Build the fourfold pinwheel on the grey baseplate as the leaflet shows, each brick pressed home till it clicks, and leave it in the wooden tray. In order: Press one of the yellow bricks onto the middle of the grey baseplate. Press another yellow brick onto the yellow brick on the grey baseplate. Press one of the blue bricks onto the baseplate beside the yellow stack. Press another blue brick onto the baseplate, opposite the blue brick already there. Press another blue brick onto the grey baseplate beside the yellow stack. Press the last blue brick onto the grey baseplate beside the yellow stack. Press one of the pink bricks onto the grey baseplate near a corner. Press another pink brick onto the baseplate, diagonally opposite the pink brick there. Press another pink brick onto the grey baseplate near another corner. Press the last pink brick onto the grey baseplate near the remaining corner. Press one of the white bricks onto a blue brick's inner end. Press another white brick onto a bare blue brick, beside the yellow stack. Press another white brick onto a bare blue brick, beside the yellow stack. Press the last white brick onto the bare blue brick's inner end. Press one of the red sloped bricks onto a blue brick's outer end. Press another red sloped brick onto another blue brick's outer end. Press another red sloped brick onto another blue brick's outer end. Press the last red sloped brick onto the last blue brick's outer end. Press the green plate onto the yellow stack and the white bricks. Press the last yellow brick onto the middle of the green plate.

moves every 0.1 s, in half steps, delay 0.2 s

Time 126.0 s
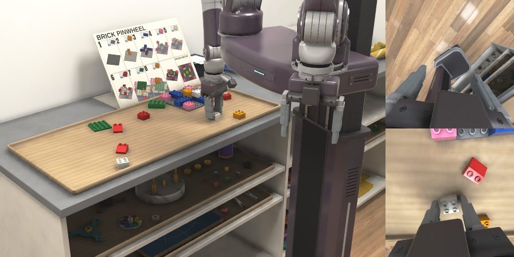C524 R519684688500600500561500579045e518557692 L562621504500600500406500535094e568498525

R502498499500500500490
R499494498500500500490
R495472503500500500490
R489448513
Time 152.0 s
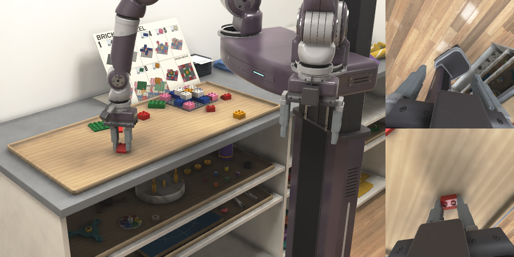C524 R446683623500600500598500481031e468561627 L561621504500600500406500535094e568498526

R532440571502510499500
R542456593501514497500
R550478607501518497500
R551492613502522499500
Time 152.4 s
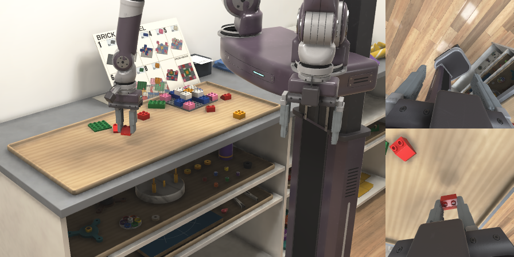C524 R450671633499600500597501477031e472549633 L562621504500600500406500535094e568498526

R551498613502524499500
R551500613502524499500
R553500613502524499500
R554500612502524499500
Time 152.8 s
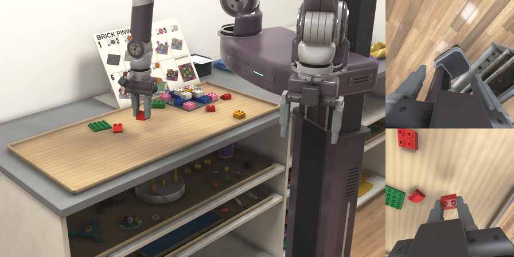C524 R460670657499600499592500462031e476545651 L561621504500600500406500535094e568498526

R555498613502522499500
R555500613502522499500
R553500613502524499500
R553500613504524498500
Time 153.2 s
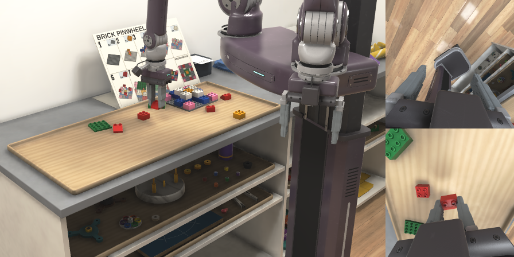C524 R471669681499600499585500447031e485545669 L561621504500600500406500535094e568498526

R553500610504522498500
R551502605502516499500
R546504596502512499500
R534506570
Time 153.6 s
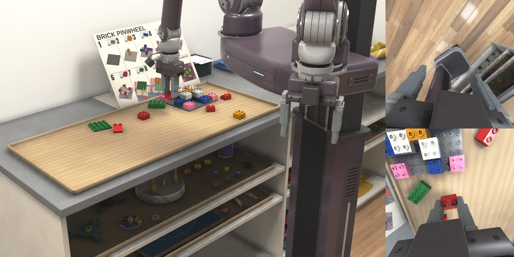C524 R481670704499600499575500434031e495547685 L562621504500600500406500535094e568498526

R521510543
R511508519
hold
hold
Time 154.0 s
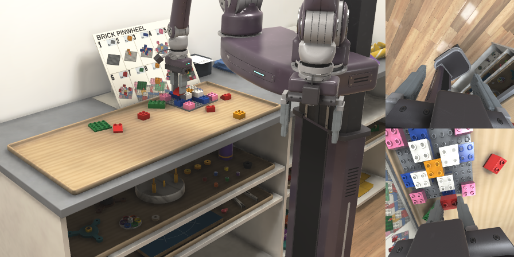C524 R487672718499600500572500431031e502550693 L562621505500600500406500535094e568498526

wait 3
R501498497
hold
hold
R499498498
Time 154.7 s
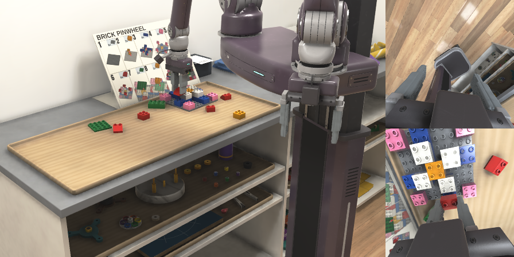C524 R487672718499600500572501431031e502551694 L562621505500600500406500535094e568498526

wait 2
R502506499
R504516500500502500500
R505518502
R504516503
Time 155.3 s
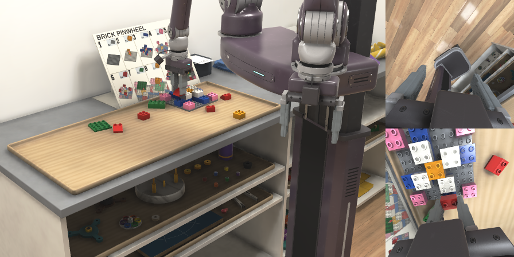C524 R487673718500600500572500431031e502551694 L562621504500600500406500535094e568498526

R503514501
R502510499
hold
R501502497
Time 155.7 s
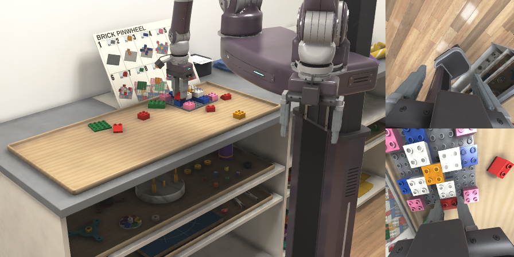C524 R488677718500600500572500430031e502555695 L562621505500600500406500535094e568498526

R500500500
R498502501
R498510501
R502516499
R502510499
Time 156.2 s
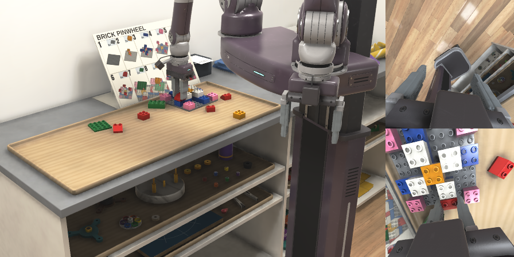C524 R488677718500600500572500430031e502556695 L562621504500600500406500535094e568498526

R502502499
R502500499
hold
hold
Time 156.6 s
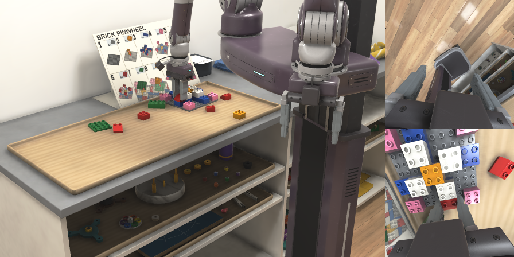C524 R488678718499600500572500430031e502557695 L562621504500600500406500535094e568498526

R502500499500500500514
hold
hold
R499498498
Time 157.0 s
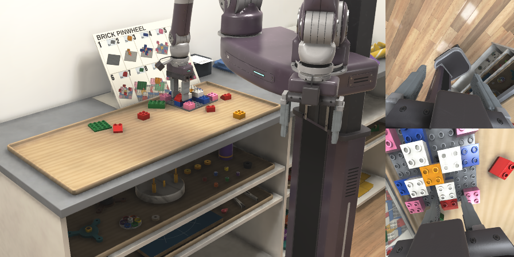C524 R488678718499600500572500431045e502557695 L562621504500600500406500535094e568498526

R497496495
R487488484
R471480468500496500500
R445480441500484500500
R425488418500470500500
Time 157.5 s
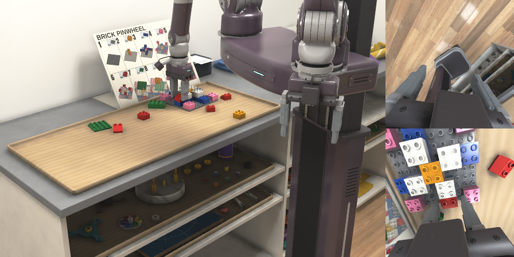C524 R487677717499600500572500430045e501556694 L562621505500600500406500535094e568498526

R417496407500458500500
R413498404500450500500
R413498404498448501500
R413498404498448501500
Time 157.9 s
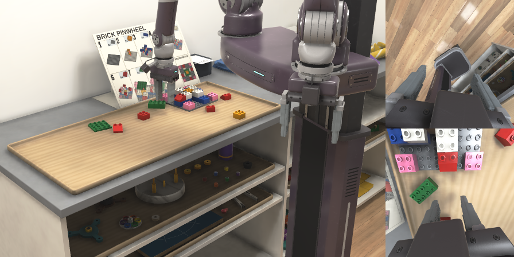C524 R472675702500600501584500446045e490553684 L562621504500600500406500535094e568498526

R413500404498448501500
R416500405498448501500
R419500410498454501500
R424502416498462501500
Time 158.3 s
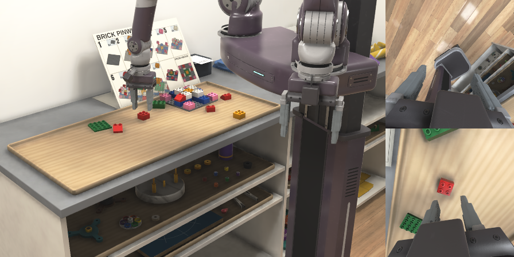C524 R454675681501600501598500482045e477553669 L561621504500600500406500535094e568498526

R445508437496476502500
R467512461497490504500
R486510483
hold
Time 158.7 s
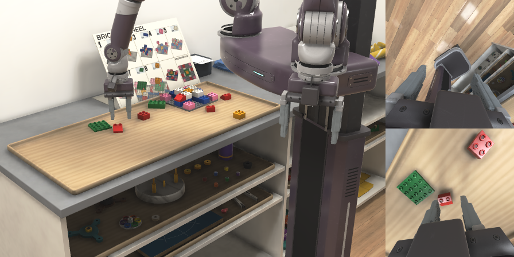C524 R439676664501600501600499509045e469557656 L561621504500600500406500535094e568498526

hold
R500498500500500500500
hold
hold
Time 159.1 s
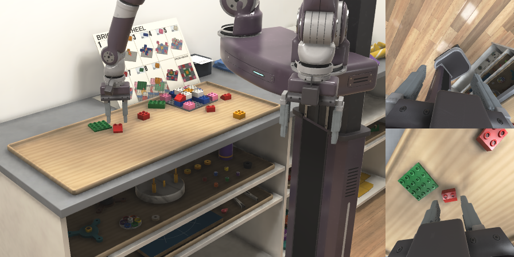C524 R437678662499600500599501511045e468559654 L561621504500600500406500535094e568498526

hold
hold
R503496501
R504496503
hold
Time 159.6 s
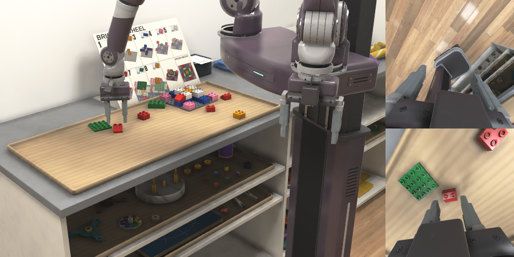C524 R436678662500600500599500511045e468559654 L561621504500600500406500535094e568498526

hold
hold
R502514499500496500500
R502530499500494500500
R502532499500496500500
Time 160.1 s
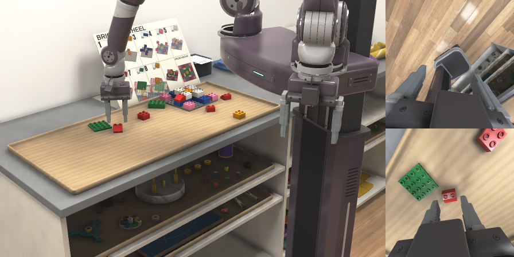C524 R437677662500600500599500511045e468558655 L561621504500600500406500535094e568498526

R503524501
R503512501
hold
R502498499
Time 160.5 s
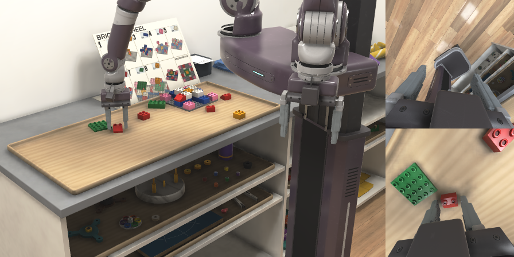C524 R436684662500600500599500514045e467564655 L561621504500600500406500535094e568498526

hold
R502498499500500500460
R502498499500500500460
R503498501500500500470
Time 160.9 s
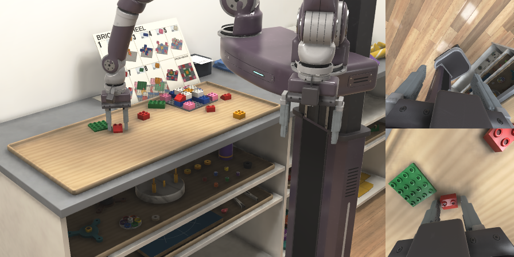C524 R437684662500600500599500514042e467565655 L561621504500600500406500535094e568498526

hold
R503494501
R504472503
R512450509500498500500
R540438531500492500500
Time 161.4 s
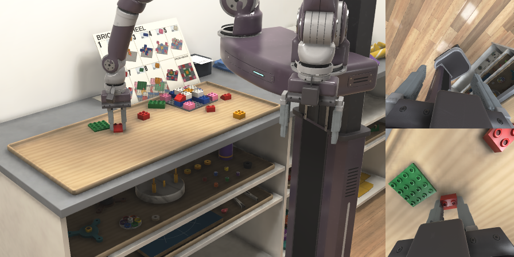C524 R437684662500600500599500514031e467564655 L561621504500600500406500535094e568498526

R568438554500488500500
R589456570499480498500
R595478578501474497500
R599494580501472497500e556484560 Le499500498
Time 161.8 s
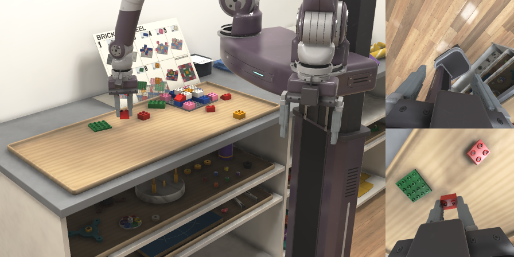C524 R444672669499600500598501519031e472552660 L561621504500600500406500535094e568498526

R602498581501472497500
R602500581504472498500
R602500581504470498500
R602500581502470499500
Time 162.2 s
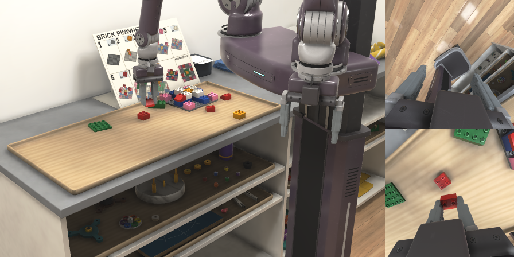C524 R465670685499600499592501538031e485547673 L561621504500600500406500535094e568498525

R602498581501470497500
R602498581503470496500
R601500579504472498500
R597502577504478498500
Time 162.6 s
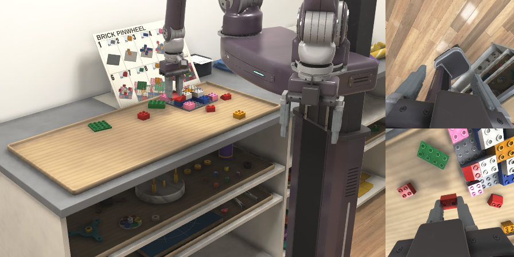C524 R486669703499600499582502558031e499546687 L562621504500600500406500535094e568498525

R591502571501484497500
R567506552501490497500
R542512531
R519508514
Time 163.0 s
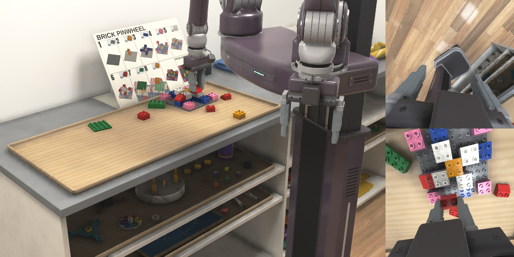C524 R506670719499600499571501571031e515548697 L562621505500600500406500535094e568498525

hold
R500498500
hold
hold
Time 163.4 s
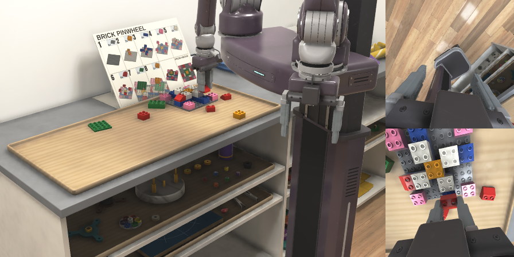C524 R511672724500600500569500572031e519550699 L562621505500600500406500535094e568498525

hold
hold
R498500496
hold
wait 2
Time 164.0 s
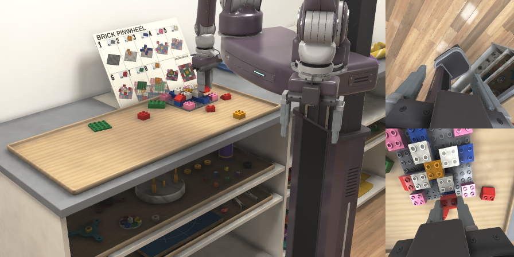C524 R511672724500600500569500572031e518550699 L562621505500600500406500535094e568498525

R500506500
R500516500
R497518499
R496516502
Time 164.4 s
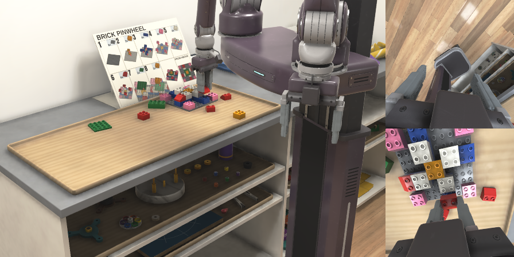C524 R511673724500600500569500572031e518550699 L562621504500600500406500535094e568498525

R498514501
R500510500
hold
R502500499
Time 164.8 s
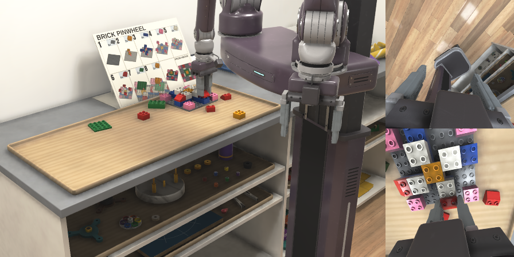C524 R511677724500600500569500572031e518554700 L562621505500600500406500535094e568498525

R499500498
R498502496
R498510496
R499516498
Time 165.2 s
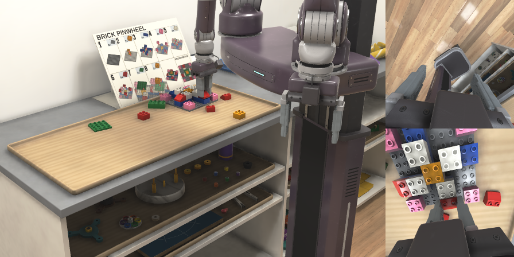C524 R511677724500600500569500572031e518555700 L562621505500600500406500535094e567498525

R499510498
R499500498
hold
hold
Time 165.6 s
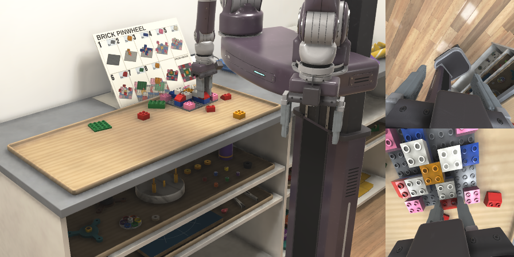C524 R511678724500600500569500572031e518556701 L562621504500600500406500535094e567498525

hold
R499500498500500500514
hold
hold
